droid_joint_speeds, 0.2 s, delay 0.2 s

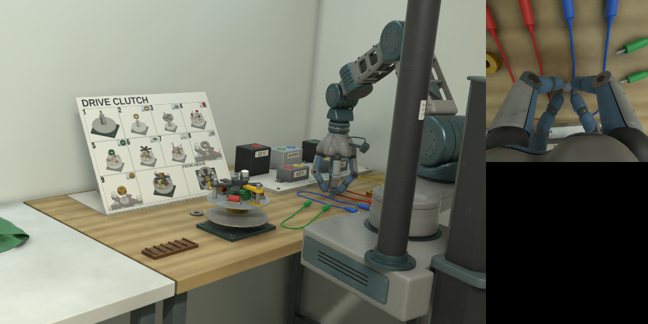R joints 73 -65 32 99 0 49 -61, 512 -218 853, 0 0 -100, 61 79 0, 24, tips 0 -21 158, 21 0 157, 0 21 157, -21 0 157. Torso joints 564. Base. Camera -763 976 1315, 80 -55 -23, -55 -83 7

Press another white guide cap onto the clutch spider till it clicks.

[0.00, 0.06, 0.03, -0.05, 0.00, 0.02, -0.07, 0.85, 0.000, 0.000, 0.000, 0.000, 0.000, 0.000, 0.000, 0.000, 0.000, 0.000, 0.000, 0.000, 0.000, 0.000, 0.000, 0.00]
